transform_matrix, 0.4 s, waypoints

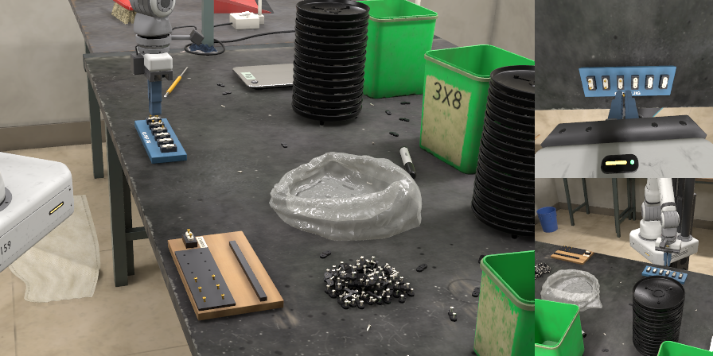R 244 386 836, 0 -1 -100, 64 -77 1, 4. Camera 919 -1003 1385, -27 87 -42, 95 31 3
matrix: 0.768 0.641 -0.003 0.244 0.641 -0.768 -0.013 0.386 -0.010 0.008 -1.000 0.836; gripper: 0.004

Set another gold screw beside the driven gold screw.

matrix: 0.610 0.792 -0.002 0.241 0.792 -0.610 -0.009 0.391 -0.008 0.004 -1.000 0.826; gripper: 0.005
